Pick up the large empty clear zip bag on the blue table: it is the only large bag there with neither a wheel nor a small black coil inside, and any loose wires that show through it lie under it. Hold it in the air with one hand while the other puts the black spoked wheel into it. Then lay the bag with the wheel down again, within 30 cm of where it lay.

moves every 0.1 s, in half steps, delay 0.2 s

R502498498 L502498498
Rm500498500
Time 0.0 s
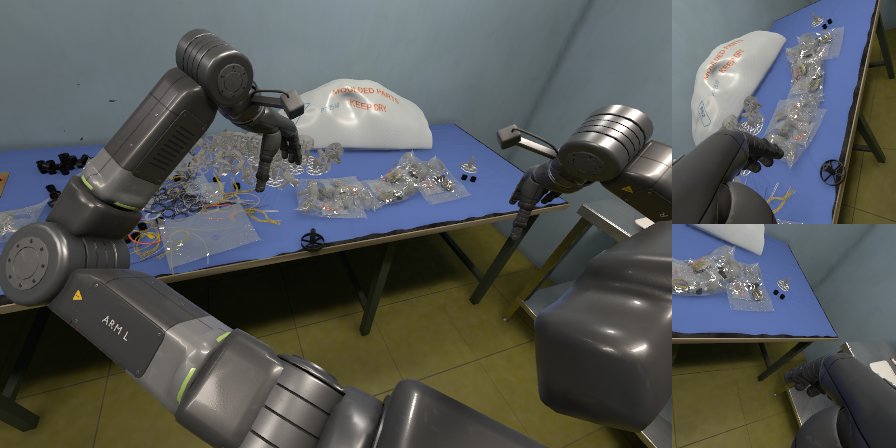C541 R594585362500600500545500589096t515488623i521606624m504606625r487607622l472604602e639561288 L480578375500600500455500411096t515512623i521394624m504394625r487393622l472396602e424578313

Ri498500500m500481499r500489501l500498501
R499498496i496500500m500456485r500458494l502476507
Ri495500500m502446462r502437467l506446496
Rm502461457r503452448l507440467
Ri498500500m502484471l505464455
Rl501491467
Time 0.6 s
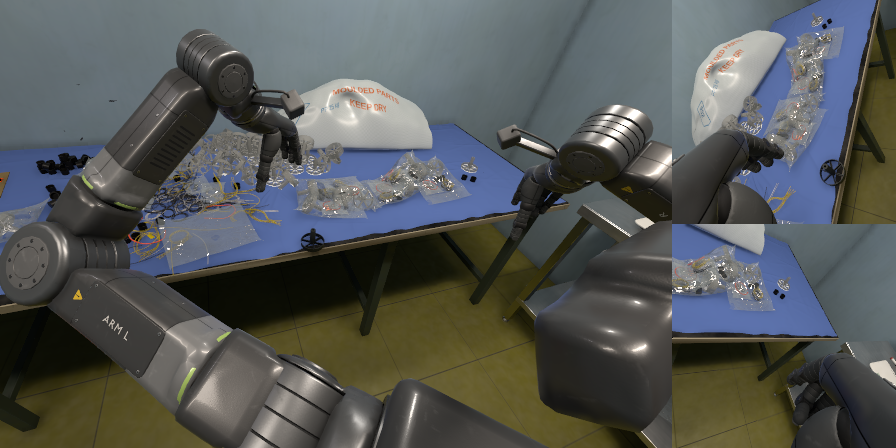C541 R594585361500600500545500589073t515488623i516604624m506547590r489542588l477547595e639561288 L480578375500600500455500411096t515512623i521394624m504394625r487393622l472396602e424578313

Rm500499494l500501486
Rm500500495r500500498l500501496
Rr500500496l500501497 Lm500502500
Rr500500498 Li498500500m500519499r500511501l500502501
Rr500500498 Li496500500m500544485r500542494l502524507
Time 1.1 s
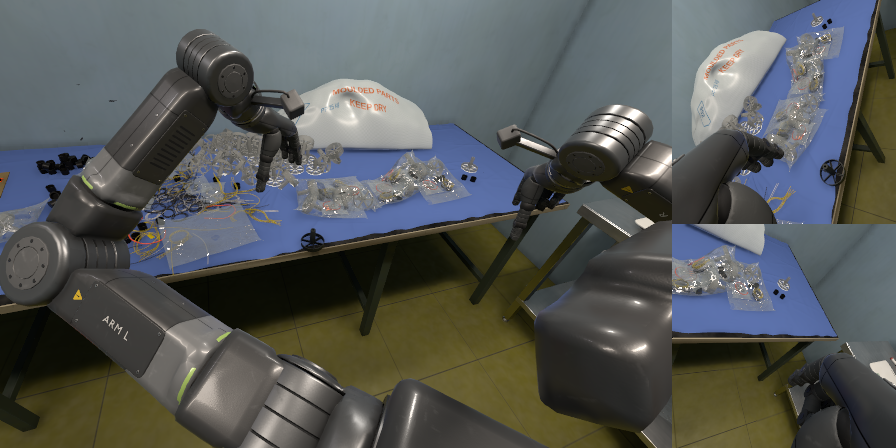C541 R594585362500600500545500589072t515488623i515606624m506543574r490540569l479539561e639561288 L480578375500600500455500411096t515512623i521394624m504394625r487393622l472396602e424578313

Li495500500m501554462r502563467l506554496
Lm502539457r503549448l507560467
Li498500500m501516471l505536455
Lm501503489l501509467
Lm501501494r500500496l500499486
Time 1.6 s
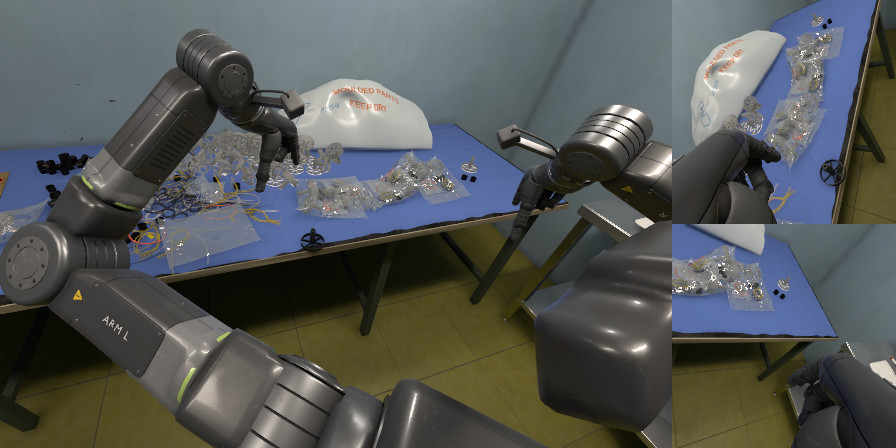C541 R594585362500600500545500589072t515488623i515606624m506543574r490540567l478539560e639561288 L480578375500600500455500411071t515512623i516396624m506456581r490461574l479463575e424578313

Li500501500m500500495r500499495l500499495
L500502500500498498500t500494502i500506502l500499497
L499514506499494492500t500489501i500511501
L499534520497488482500t500489501i500515501
L499556535496480472500t500489500i500511500
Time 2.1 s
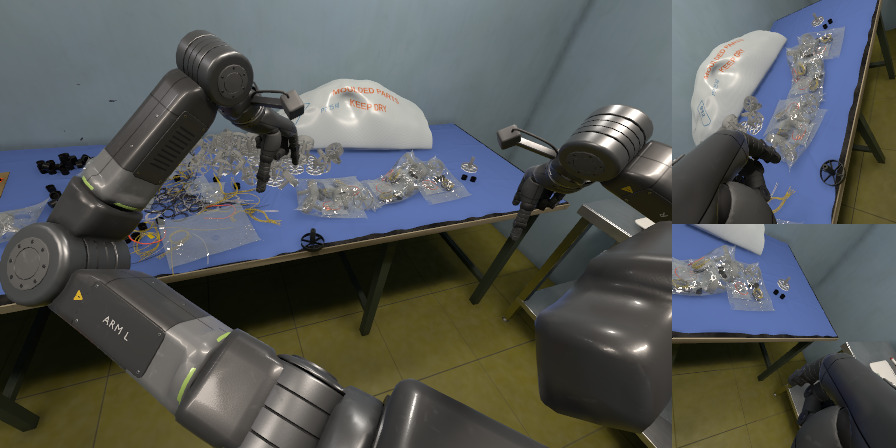C541 R594585361500600500545500589072t515488623i515606624m506543574r490540567l478539560e639561288 L480579375502600500456501410062t515506625i515402626m506457574r490460566l478461560e424580314

L497576547495474464500t500489500i500510500
L496590553492470459500t500489500i500511500
L496596555492466457500t500489500i500511500
L496600557491464455500t500490500i500504500
L496600557493466454500t500497500i500501500
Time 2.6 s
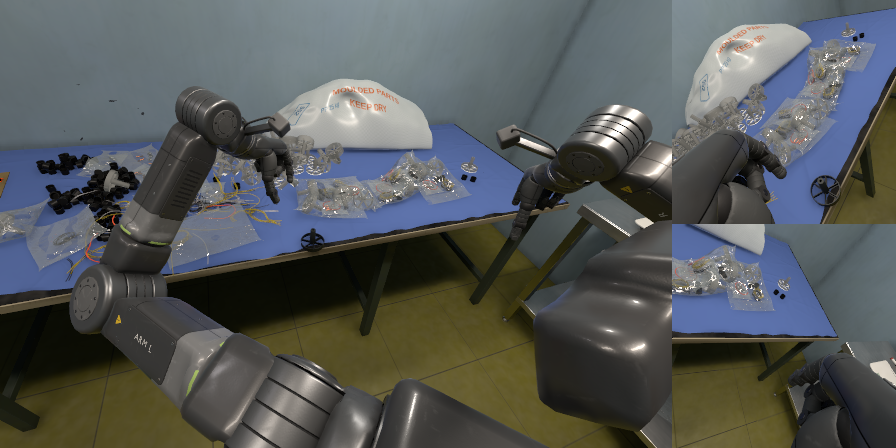C541 R594585362500600500545500589072t515488623i515606624m506543574r490540567l478539560e639561288 L480598387532595498478506403035t515489625i515421626m506457574r490460566l478461560e430609318

L496602557493466454500t500493499i500511498m500500499r500500499l501500499
L500600553494468458500t500500499i500503500m501500500r500499500l501500500
L507600546495470462500t500497500i500503500r500499500
L515592534496478472500t500499500i500497500m500500501r500500501
L522580523497486482500
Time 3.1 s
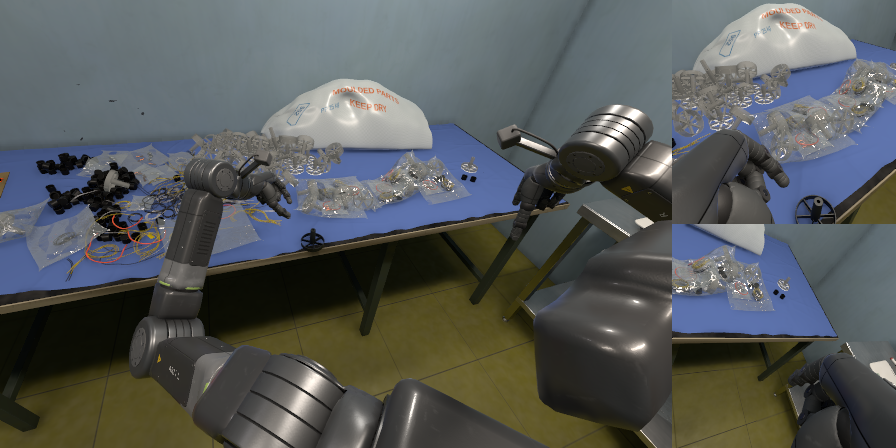C541 R594585362500600500545500589072t515488623i515606624m506543574r490540567l478539560e640561288 L481625402566575508510502400025t515481624i515427625m507457574r490459566l479461559e441635312

L522560513499492492500
L519542505
L512520500
L506506497500500500500
hold
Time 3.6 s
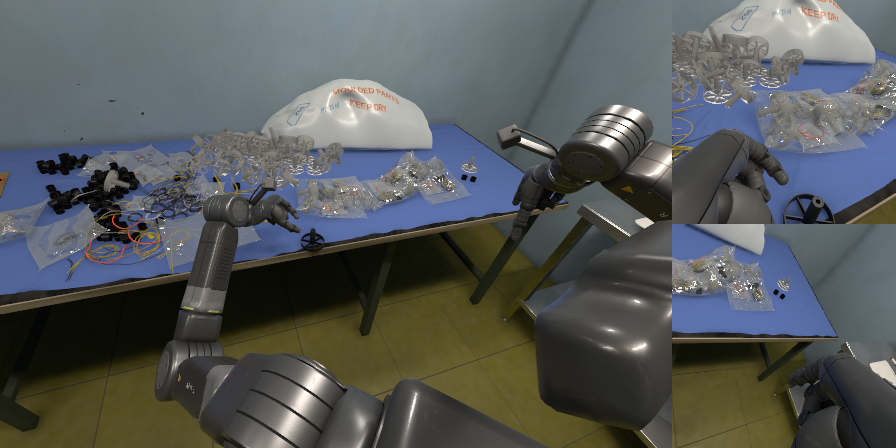C541 R594585362500600500545500589072t515488623i515606624m506543574r490540567l478539560e639561288 L485636405570571510515500401024t515480624i515426625m506457574r490460566l479461560e447643309

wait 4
L501494496
hold
hold
hold
L508506501
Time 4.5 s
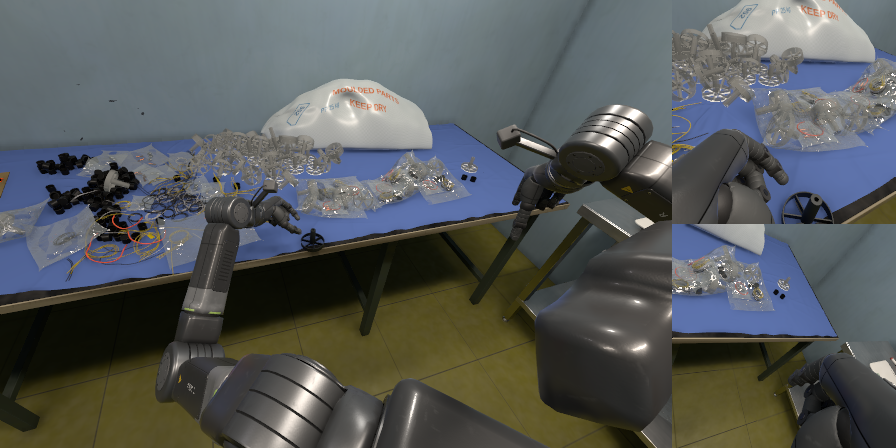C541 R594585362500600500545500589072t515488623i515606624m506543574r490540567l478539560e639561288 L485636405570571510514500401024t515480624i515426625m506457574r490460566l479461560e447643309

L515518506
L528538510
L536552513502500500500
L540552512
L536542509
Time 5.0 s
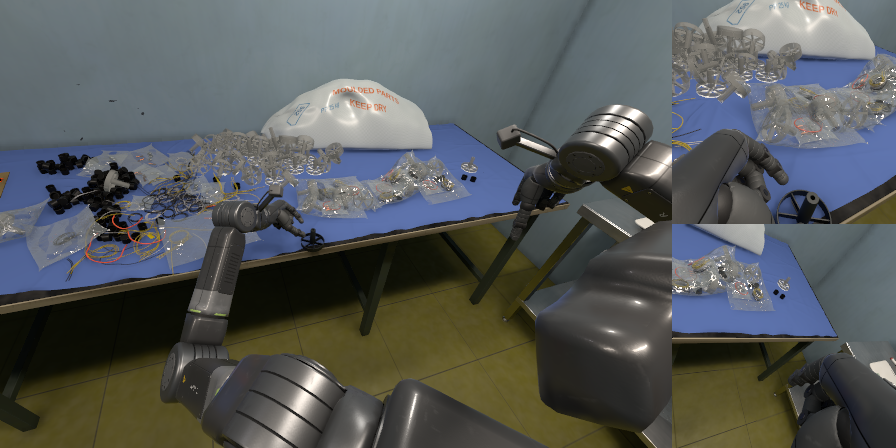C541 R594585362500600500545500589072t515488623i515606624m506543574r490540567l478539560e639561288 L490643407570571510514500401024t515480624i515426625m506457574r490460566l479461560e450646309

L523524505
L512514500
L506502499
hold
hold
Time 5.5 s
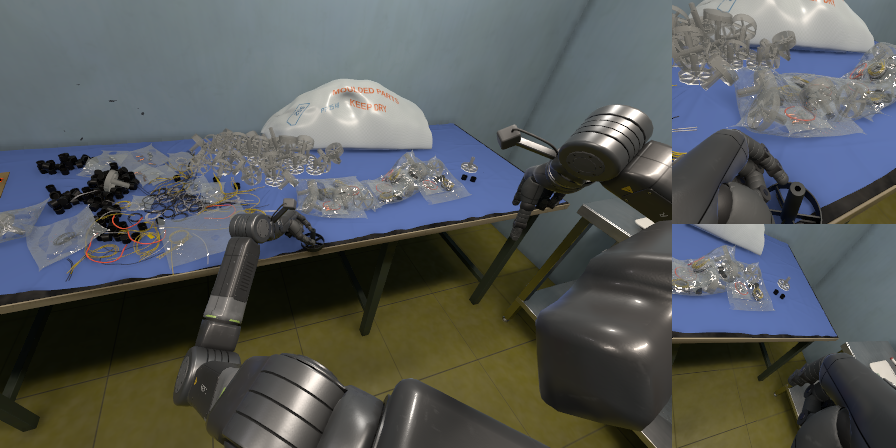C541 R594585361500600500545500589072t515488623i515606624m506543574r490540567l478539560e639561288 L495650409570571510514500401024t515480624i515426625m506457574r490460566l479461560e454648308

hold
Rt500505501i500495501 Lt500496500i500503500
Rt500511502i500490502
Rt500512501i500488501 Li500503500
Rt500512500i500487500 Lt499497500i499503500
Rt500510500i500489500 Lt499497500
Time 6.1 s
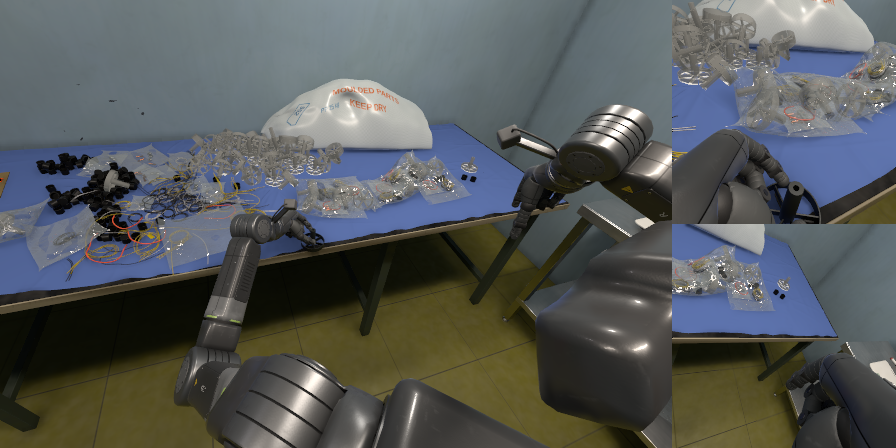C541 R594585362500600500545500589056t515498625i515595626m506543574r490540567l478539560e639561288 L495650409570571510514500401019t516477624i516428625m506457574r490460566l479461560e454648308

Rt500511500i500488500 Lt500497500i500503500
Rt500512500i500488500 Lt500497500i500504500
Rt500510500i500489500 Lt500497500
Rt500509500i500495500 Lt500497500i500503500
Rt500499500 Lt500497500i500504500
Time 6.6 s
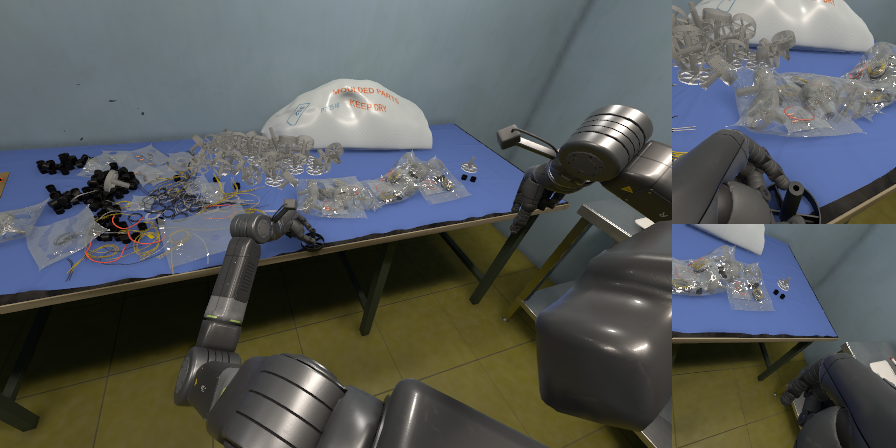C541 R594585362500600500545500589029t515515625i515576625m506543574r490540567l478539560e639561288 L495650409570571510514500401013t515472624i515433625m506457574r490460566l479461560e454648308

Rt500504499i500492499m500500499r500501498l501500499 Lt500497500
Rt500503500i500498500m500500501r500500499l501500500 Lt500497500i500504500
Rt500506499i500495499m500501500r500500499 Lt500497500i500504500
Rt500501500i500502500m500500501r500500501 Lt500497500i500504500
Lt500497500i501504500
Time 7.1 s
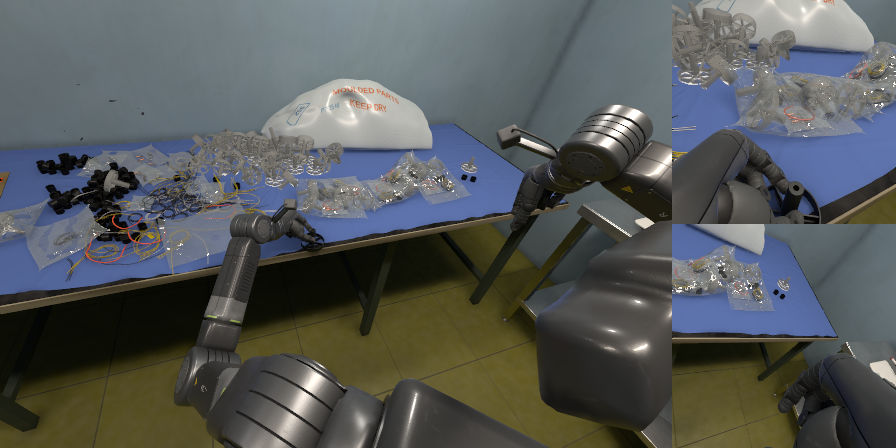C541 R594585362500600500545500589019t515522624i516569625m506544574r490540566l479539559e639561288 L495650409570571510514500401005t515467624i515438625m506457574r490460566l479461560e454648308

Lt499500500i500501500
Lt500494498i501507498m500500499r500500498l500500499
Lt501487496i502513496m500500497r500500497l500500497
Lt502484494i503516494r500500497
Lm500500497r500500497l501500497
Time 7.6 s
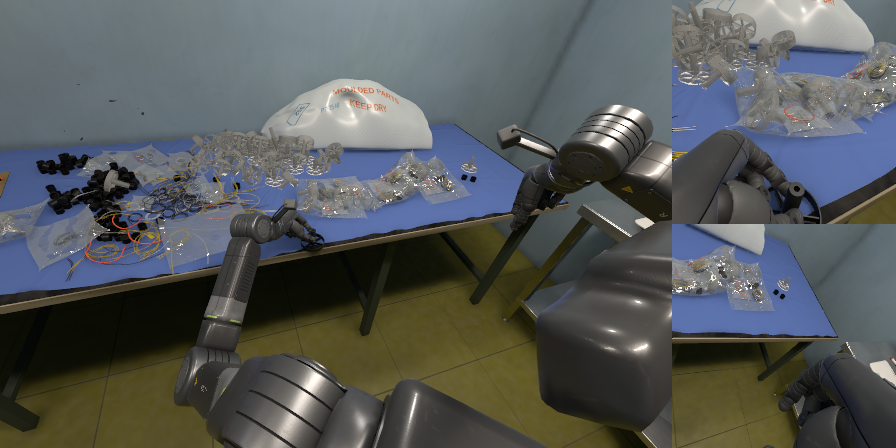C541 R594585362500600500545500589021t515521624i516572625m506543574r490540566l479539560e639561288 L495650409570571510514500401002t515466624i516441625m506457572r490460564l479461558e454648308

Lt502484495i502516494m500500497r500500497
Lm500500497r500500497l500500498
Lm500500497r500500497l500500498
hold
Lt502486496i502513496m500500497r500499497l500499498
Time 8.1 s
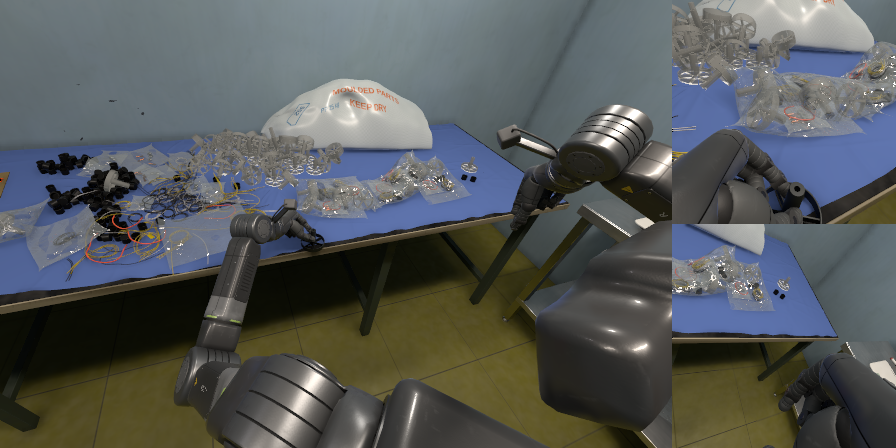C541 R594585362500600500545500589021t515521624i516572625m506543574r490540566l479539560e639561288 L495650409570571510514500401002t515466624i516441625m506456568r491460560l479461554e454648308

Lt501491498i501508498m500500497l500499498
Lt501493498i501506498m500500497
Lm500499498r499499499l500499499
hold
Li501507498r499498499
R499498496502500502500 L500492498
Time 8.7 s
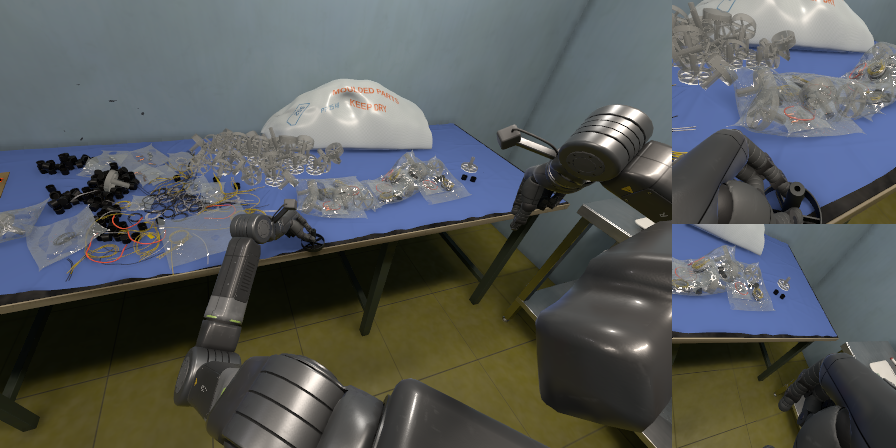C541 R594585362500600500545500589021t515521624i516572625m506543574r490540566l479539560e639561288 L495650409570571510514500401003t515466624i516440625m506455564r490459557l478459552e454648308

R497498496503500504500 L499484496
R495498495503500508500 L501468496
R491496493506498511500 L505454493
R487498492509498519500 L516438486500504500500
R480498491511498523500 L532430473500508500500
R476500489512496529500 L554432458500514500500
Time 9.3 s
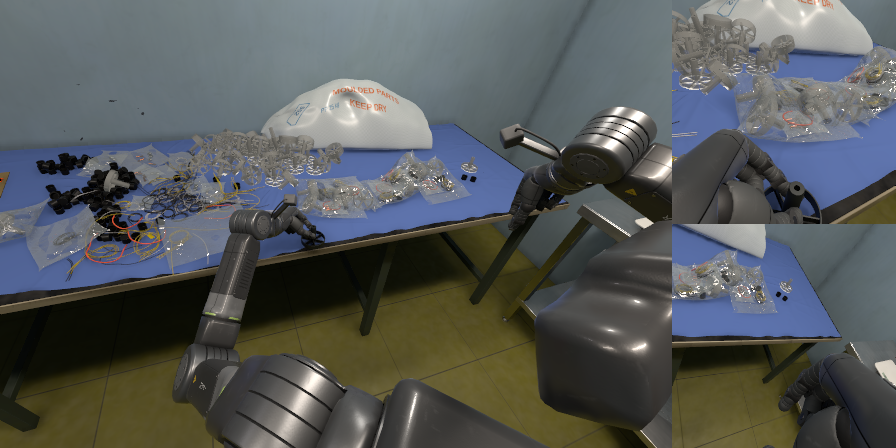C541 R592585361494600503544500590021t515521624i516572625m506543574r490540566l479539560e642563287 L495644408570571510514500401003t515466624i516440625m506455564r490457556l478459551e453646310

R472498488515496530500 L575436445500518500500i501508498
R472500488515496532500 L591440432500522500500t502491497i502510497
R470500488515496534500 L598442427500524500500t502489497i502512496m500500499
R470500488515496534500 L598446427500524500500t502487496i502513495
R470500488517496534500 L600444425500524498500t501486495i502515494
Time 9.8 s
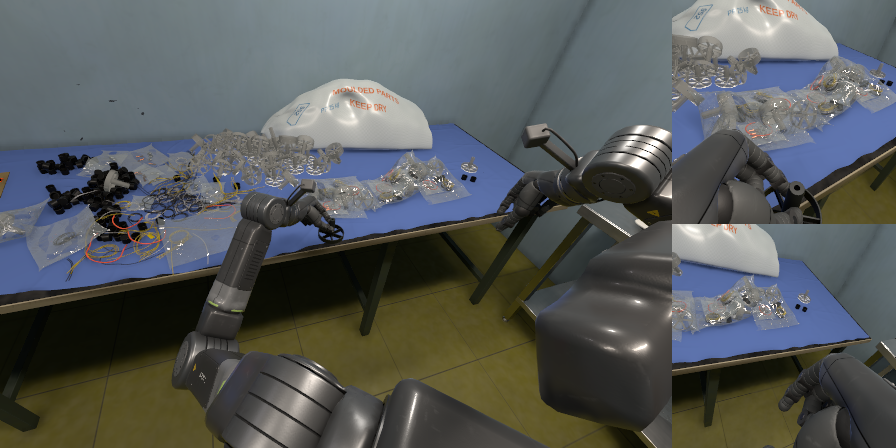C541 R585585359470595513542501591021t515521624i516572625m506543574r490540566l479539560e648571285 L512629396571571501501500400003t516466624i516440626m506455564r490457556l478459551e453644315

R470502488517496534500 L600444425500524498500t502484494i503516494
R470504488515496532500 L600444425500524500500l500499499
R468508490512496529500 L600444425500524500500
R471510494512498525500 L600446427500524500500
R473510498509498519500 L595448430500524498500
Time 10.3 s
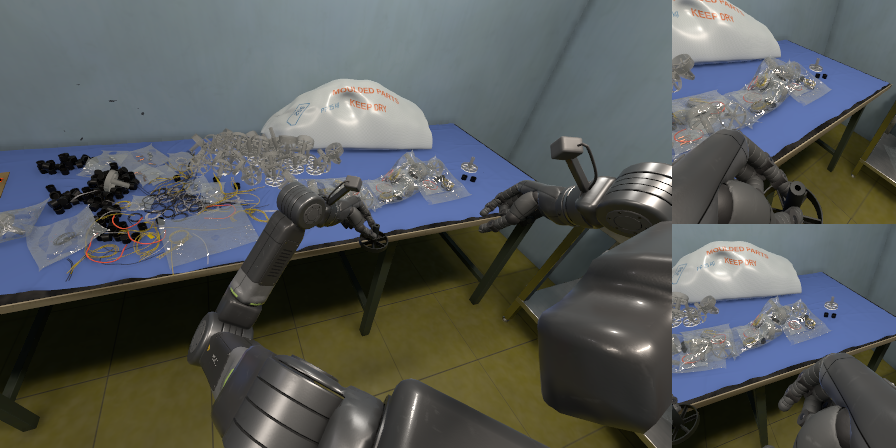C541 R576585358445580523538500592021t515521624i516572625m506543574r490540566l479539560e653582282 L537616378569571487481500402002t516465624i517441625m506455563r490457556l478458551e460640326

R477510497506498513500 L584452437500522500500
R482508499503498508500 L565462450500516500500
R488508500 L545474465500510500500
R494504501502500502500 L527484478500506498500
R498502498 Lt502489497i501511496
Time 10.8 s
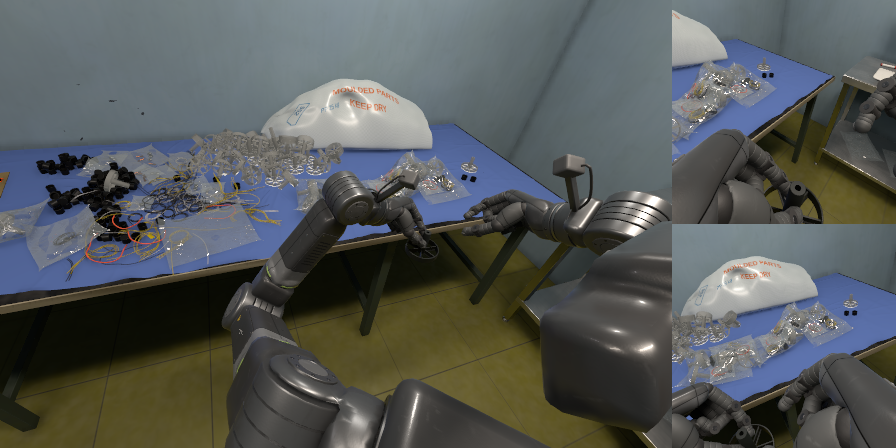C541 R570588358435571526537500593021t515521624i516572625m506543574r490540566l479539560e653588283 L557605363566571475465500406002t516465624i517441625m506455563r490457556l478458551e473635337

Lt501494498i499506498
hold
Ll501501501
Li501507498m500500501
hold
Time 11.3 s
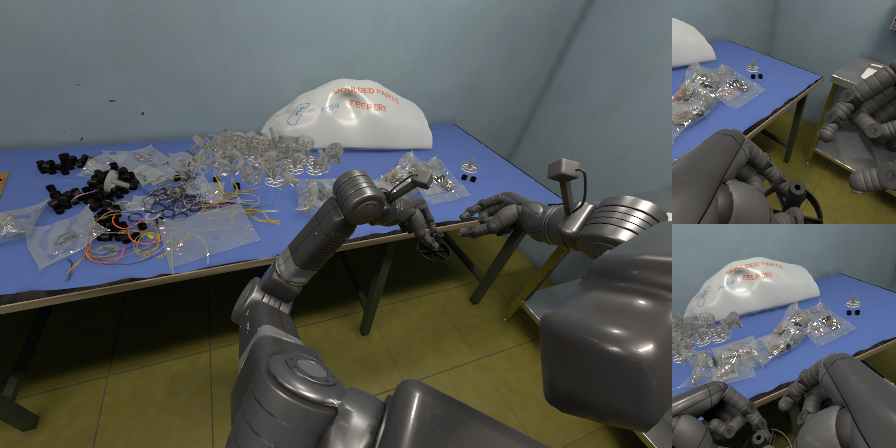C541 R569588358434571526537500593021t515521624i516572625m506543574r490540566l479539560e652588283 L559604362566570474463500407003t516466624i516440625m506455563r490457556l478458551e474634337

hold
R501496496
hold
R501496496
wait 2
R496506501
R488516504
R479532507
R473540510
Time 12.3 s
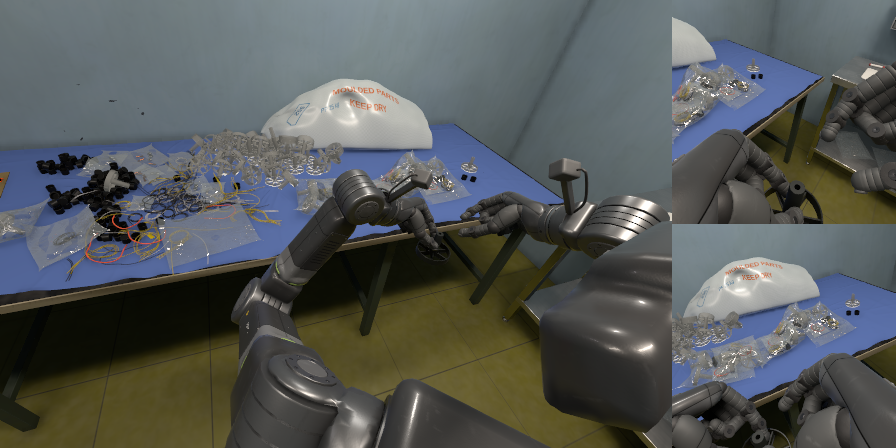C541 R569589358434571526537500593021t515521624i516572625m506543574r490540566l479539560e652589283 L559604362566570474463500407003t516466624i516440625m507455563r490457556l478459551e474634337

R473540510
R475532508
R484520504
R490510501
R498502498
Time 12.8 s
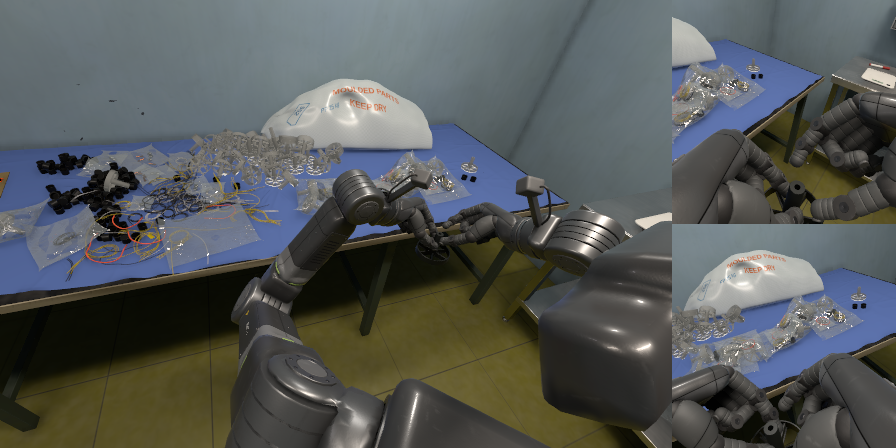C541 R563598361434571526537500593021t515521624i516572625m506543574r490540566l479539560e648593286 L559604362566570474463500407003t516466624i516440625m507455563r490457556l478459551e474634337

hold
hold
Rt500505500i500496500
hold
hold
Rt500504500i500495500
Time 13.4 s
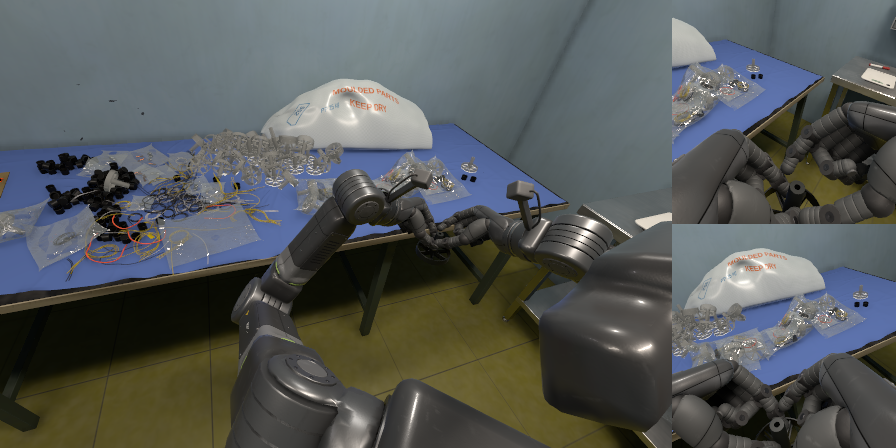C541 R562599361434571526537500593017t515524624i515570625m506543574r490540566l479539560e648594286 L559604362566570474463500407003t516466624i516440625m507455563r490457556l478459551e474634337

Rt500504500
Rt500504500i500495500
Rt500504500i500494500 L502498498
Rt500504500i500493499
Rt500504500i501492499 Lt500491498i501508498
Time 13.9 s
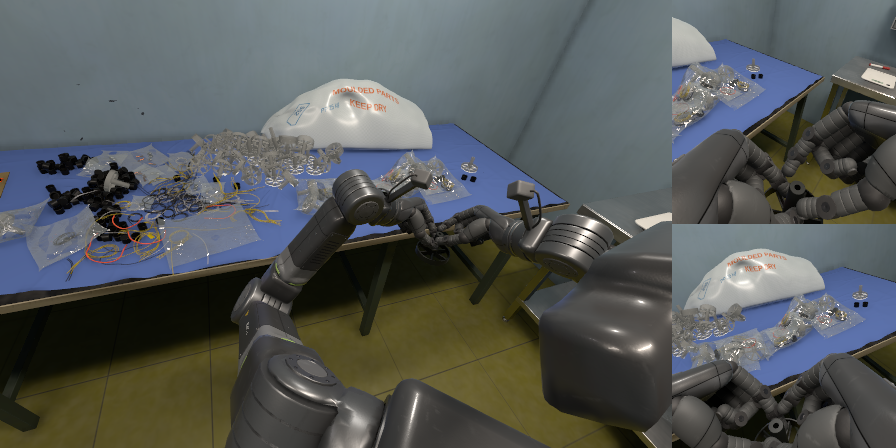C541 R562599361434571526537500593011t515530624i515568626m506543574r490540566l479539560e648594286 L559604362566570474463500407003t516466624i516441625m507455563r490457556l478459551e474635337

Rt500504500i501492499 Lt500493498i501507498
Rt500504500
Rt500502499i500498499
Rt501509497i501492497m500500498r500500498l500500498
Rt501515495i502486495m500500497r500500497
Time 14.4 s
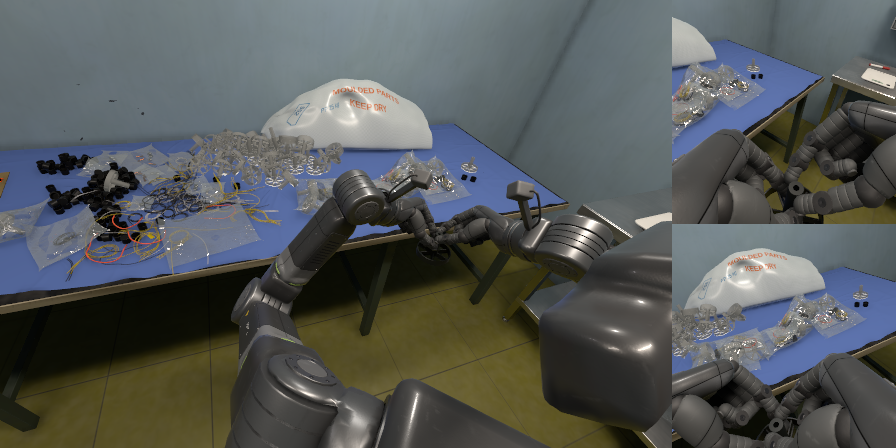C541 R562599361434571526537500593004t515533625i516561626m506543574r490540566l479539560e648594286 L559604362566570474463500407003t515466624i516440625m507455563r490457556l478459551e474635337

Rt501516494i502485494m500500497r500500497l500500497
Rt501516494i502485494m500500497r500500497
Rm500500497r500500497l501501498
Rm500500497r500500497l501501498
Rt501511497i502490497m500500497r500500497l500501498
Rt501507499i501494499m500500497r500500497l500500498
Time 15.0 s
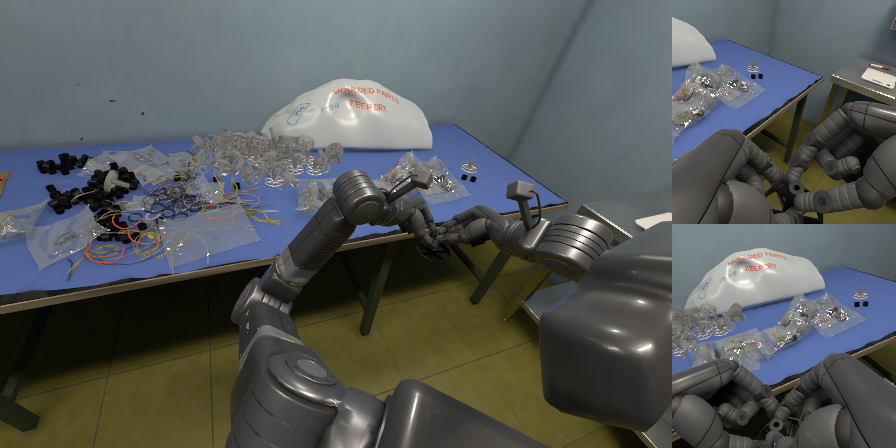C541 R562599361434571526537500593002t515535624i516559625m506544569r490540561l479540555e648594286 L559604362566570474463500407003t515466624i516440625m507455563r490457556l478459551e474635337

Rm500500497l500500498
Rm500500497r499501498l500501498
Rt500507498m500501498
hold
Rm500501499r500502499
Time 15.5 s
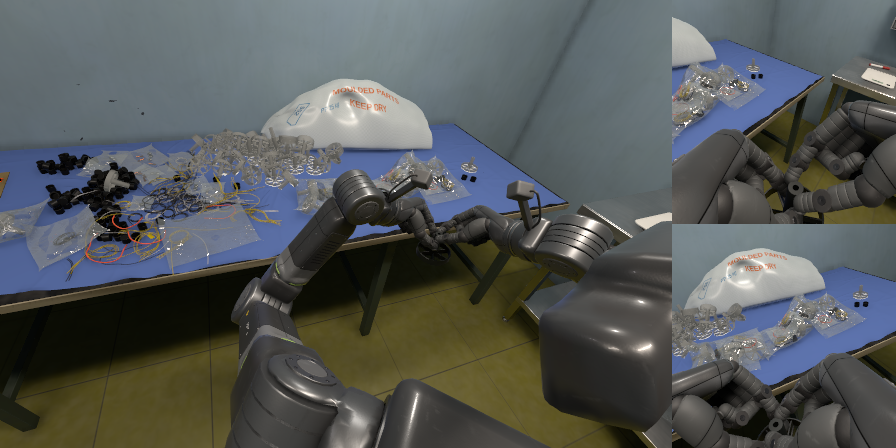C541 R562599361434571526537500593003t515534625i516560626m506544565r490541557l479541552e648594286 L559604362566570474463500407003t515466624i516440625m507455563r490457556l478459551e474635337

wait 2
Lt501497499i501504499
Lt501500500i500501500
Lt500501500i500499500
Lt500501500i500498500
Lt500502500i500498500
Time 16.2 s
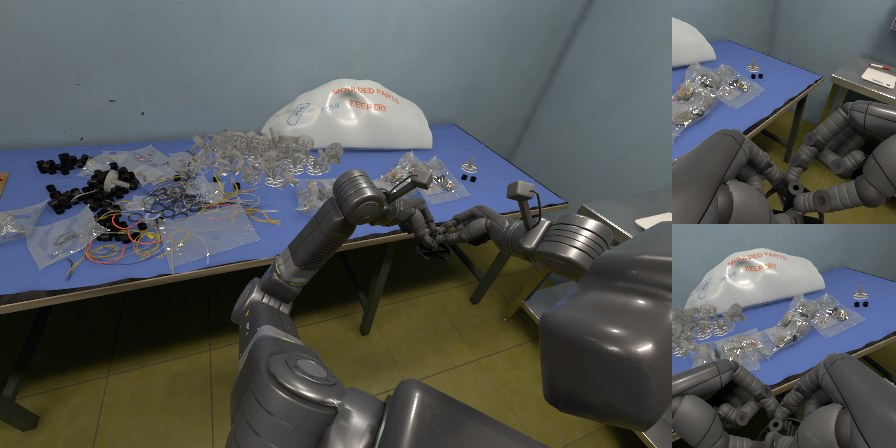C541 R562599361434571526537500593003t515534625i516560626m506545564r490542557l478541552e648594286 L559604362566570474463500407005t516467624i516439626m507455563r490457556l478459551e474635337

Lt500503500i500497500
Lt500509500i500492499m500500502r500501502l500501502
Lt500514500i500487499m500499504r501503504l500502505
Li499489500m500500505r500502506
Lm500500506r500501504
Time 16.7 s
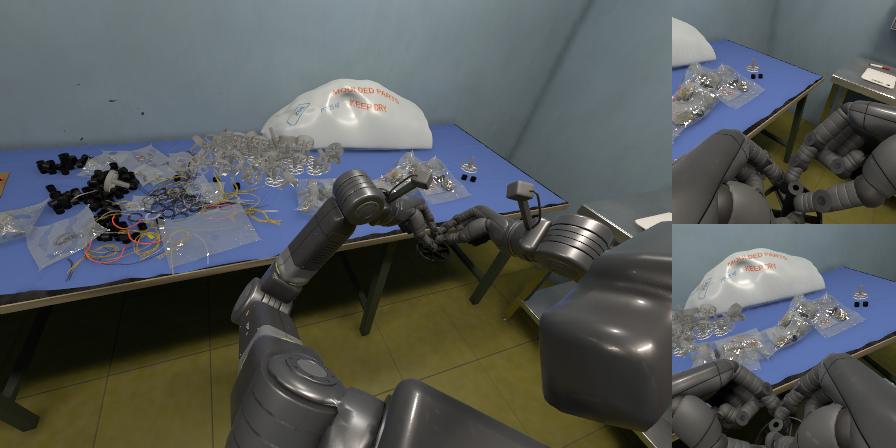C541 R562599361434571526537500593003t515534624i516560626m506545564r490543557l478541552e648594286 L559604362566570474463500407015t515474624i516432625m507455565r490458558l478459553e474635337

Lm500501505l501500502
Lm500501504r500500502
Lm500501503r500500502l501500502
Lr500500502l500500502
L498496498r500500502
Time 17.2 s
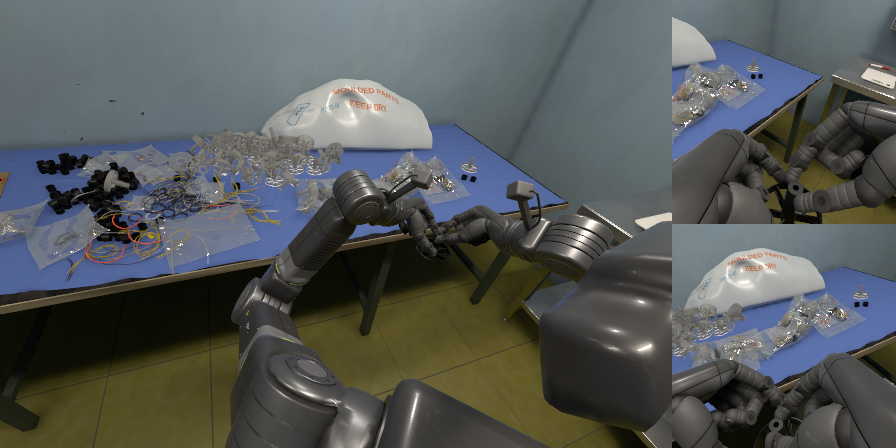C541 R562599361434571526537500593003t515534624i516560626m506545564r490543557l478541552e648594286 L559604362566570474463500407028t515483624i515424625m506457574r490460564l479461558e474635337

L494492499
L486484502
L479474507e499488508
L468470513
L453468521
L443472524
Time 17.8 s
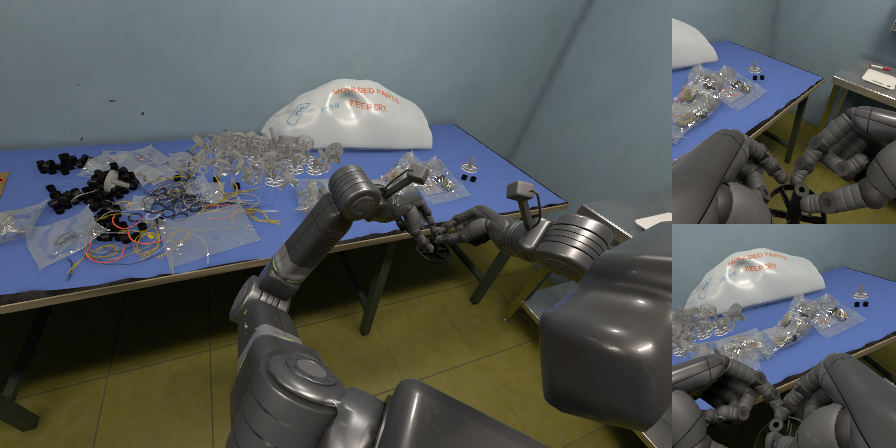C541 R562599361434571526537500593003t515534624i516560626m506545564r490543557l478541552e648594286 L555600363566570474463500407028t515483624i515424625m506457574r490460566l478461559e473633338

L441478527
L449488522
L462492516
L477496509
L490498503
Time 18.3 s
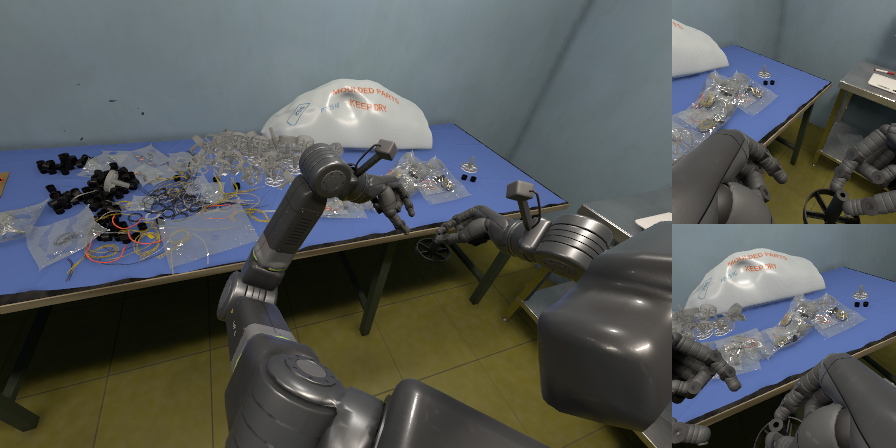C541 R562599361434571526537500593003t515534624i516560626m506545564r490543557l478541552e648594286 L543596369566570474463500407028t515483624i515424625m506457574r490460566l478461559e465629337

Rt502507498
hold
hold
hold
L500498502501500504500
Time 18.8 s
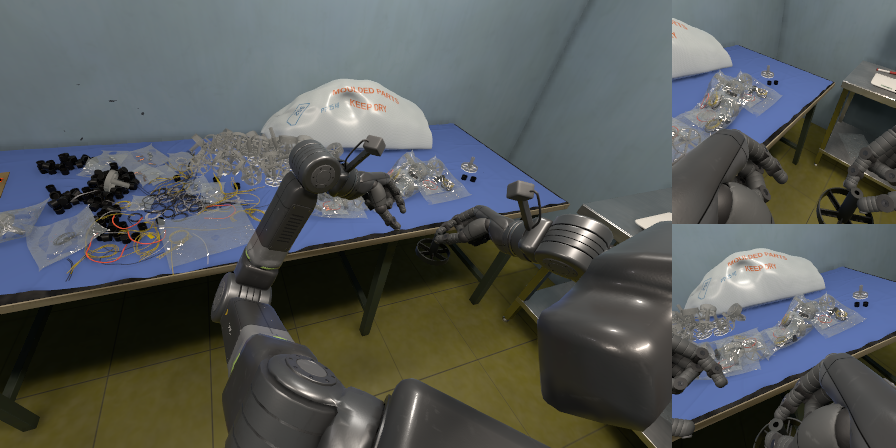C541 R562599361434571526537500593003t516534624i516560626m506545564r490543557l478541552e648594286 L541596370566570474463500407028t515483624i515424625m506457574r490460566l478461559e465629337

L499500510503500508500e491484505
L495502519506500513500e477470507
L490506530509498517500e465458507
L482510541509496521500e454446507
L469516553510492527500e446436504
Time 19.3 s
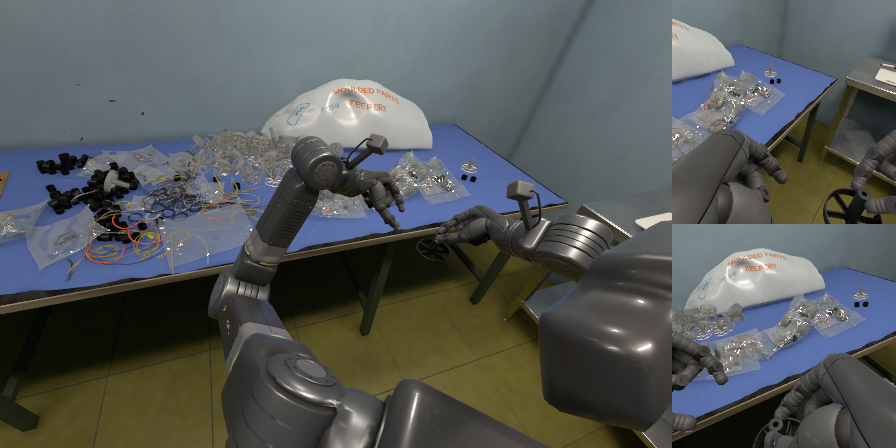C541 R562599361434571526537500593003t516534624i516560626m506545564r490543557l478541552e648594286 L539597374560576476463500407028t515483624i515424625m506457574r490460566l478461559e461624338

L451520564511488531500e439426497
L428522573511484533500e432420488
L402524579509480533500e428416476
L375528583507474533500e424418465
L342526584507470533500e422418451
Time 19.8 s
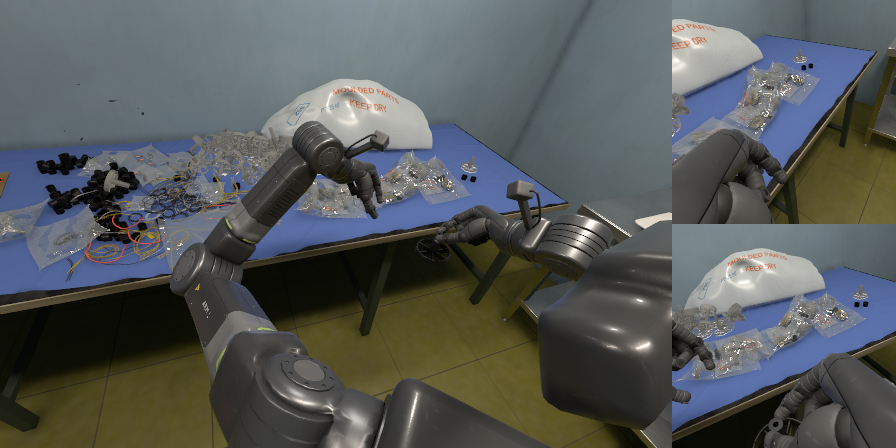C541 R562599361434571526537500593003t516534624i516560626m506545564r490543557l478541552e648594286 L527603389543589486471499404028t515483624i515424625m506457574r490460566l478461559e446606336

L313526574507466533500e422424437
L292520559507462531500e429432430
L273522539504460528500e434440421
L266520518501460524500e441452418
L273520495501462522500e450460418
